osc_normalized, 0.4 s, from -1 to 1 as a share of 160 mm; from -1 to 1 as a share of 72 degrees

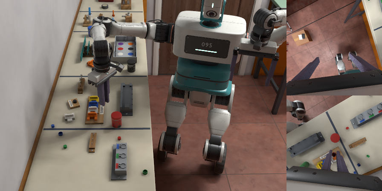R 500 -388 113, 0 0 -100, 94 -35 0, 18. L 397 190 264, 0 0 -100, 0 -100 0, 128. Base. Camera 1552 36 1008, -77 -18 -61, -25 97 2

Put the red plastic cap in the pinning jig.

[0.000, 0.000, 0.000, 0.000, 0.000, 0.000, 0.80, 0.000, 0.000, 0.000, 0.000, 0.000, 0.000, -1.00, 0.608, 0.000, 0.005]
